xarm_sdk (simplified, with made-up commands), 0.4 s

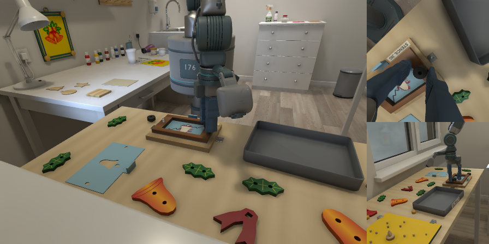R 604 143 47, -1 0 -100, 89 46 0, 38. Base. Camera 1124 212 340, -85 -24 -47, -26 97 -3
arm.set_servo_cartesian([603.7, 143.4, 47.0, -179.8, -0.3, 117.3])
arm.set_gripper_position(363)
base.move(0.0, 0.0, 0.0)

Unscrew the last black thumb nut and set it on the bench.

arm.set_servo_cartesian([603.6, 128.5, 47.1, -180.1, 0.4, 64.6])
